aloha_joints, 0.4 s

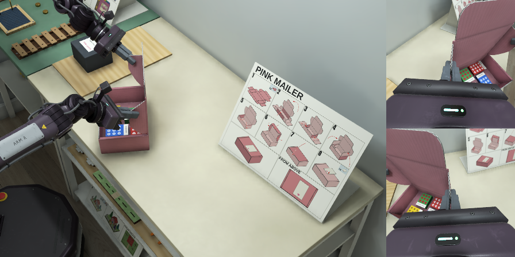R joints 34 52 -70 110 -1 -33 62, 548 -80 980, 74 40 -54, 47 -88 -1, 3. L joints 43 67 -81 112 1 -21 70, 544 174 980, 74 -40 -54, -47 -88 1, 3. Torso joints 846. Base. Camera 649 -1207 2090, 5 69 -73, 100 -7 0
[0.752, 1.174, -1.408, 1.953, 0.014, -0.359, 1.218, 0.02, 0.594, 0.903, -1.218, 1.928, -0.025, -0.574, 1.089, 0.02, 0.846, 0.000, 0.000, 0.000]

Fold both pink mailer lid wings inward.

[0.680, 1.049, -1.422, 2.012, 0.241, -0.760, 1.189, 0.03, 0.577, 0.749, -1.326, 1.929, 0.352, -0.905, 0.955, 0.03, 0.846, 0.000, 0.000, 0.000]
